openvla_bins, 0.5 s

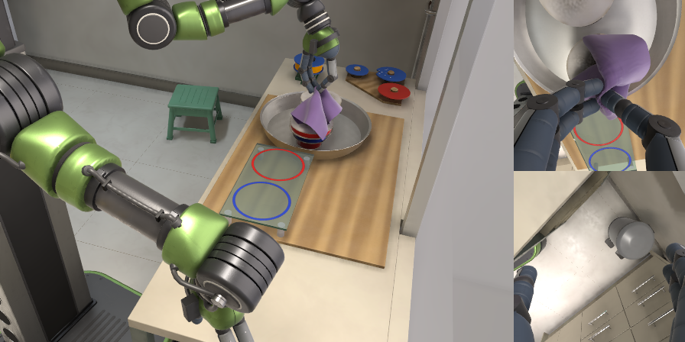R -49 256 716, 4 82 57, 59 44 -68, 126, tips 0 -75 146, 12 74 147, -12 74 147. L 147 -212 1244, -3 79 62, 80 39 -45, 0, tips 0 10 145, 12 -5 147, -12 -6 147. Base. Camera 779, 4 -79 -62

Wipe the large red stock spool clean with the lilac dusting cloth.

128 128 128 128 128 128 255 128 128 128 128 128 128 128 128 128 126 162 155 128 128 129 0 128 128 128 128 128 128 128 128 128 128 128 128
